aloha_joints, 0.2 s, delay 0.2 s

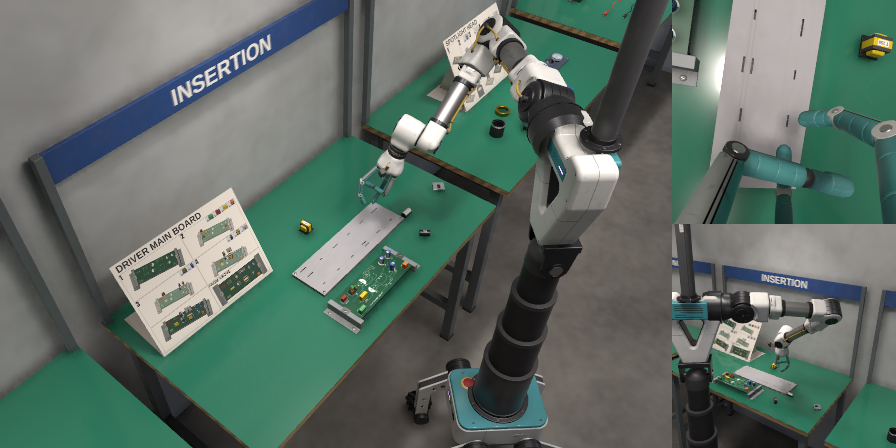R joints 20 89 -68 125 37 -38 122, 405 -424 119, 34 6 -94, 47 -87 11, 52, tips 0 53 154, 19 11 200, -19 11 200. Torso joints 525. Base. Camera 579 1031 1513, -3 -70 -71, -100 4 0
[0.343, 1.553, -1.183, 2.178, 0.639, -0.667, 2.121, 0.29, 0.000, 0.053, 0.154, 0.019, 0.011, 0.200, -0.019, 0.011, 0.200, 0.525, 0.000, 0.000, 0.000]

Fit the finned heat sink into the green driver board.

[0.310, 1.704, -1.133, 2.041, 1.376, -0.434, 1.596, 0.30, 0.000, 0.053, 0.154, 0.019, 0.011, 0.200, -0.019, 0.011, 0.200, 0.525, 0.000, 0.000, 0.000]
